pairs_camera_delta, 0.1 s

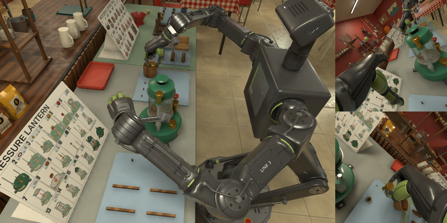R -67 -220 1052, -7 69 72, -100 -5 -5, 12, tips 16 28 124, 16 65 125, 7 45 63, -10 43 56, -22 41 51. L -136 22 766, -15 39 91, 26 90 -35, 96, tips 15 24 116, 21 -118 117, 4 -118 118, -12 -119 114, -28 -114 95. Base. Camera 808, 5 -71 -71

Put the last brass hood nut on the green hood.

R: position x=+14 y=+3 z=-42 rotation rx=+0.0 ry=-0.9 rz=-1.0 grip=-12 thumb thumb_x=+1 thumb_y=+14 thumb_z=-4 index index_x=+1 index_y=-13 index_z=-4 middle middle_x=+0 middle_y=+0 middle_z=+0 ring ring_x=+0 ring_y=+0 ring_z=+0 little little_x=+1 little_y=+0 little_z=+1 | L: position x=+0 y=+0 z=+0 thumb thumb_x=+0 thumb_y=+0 thumb_z=+0 index index_x=+0 index_y=+0 index_z=-1 middle middle_x=+0 middle_y=+0 middle_z=+0 ring ring_x=+0 ring_y=+0 ring_z=+0 little little_x=+0 little_y=-1 little_z=-1 | base forward=+0 left=+0 turn_left=+0.0
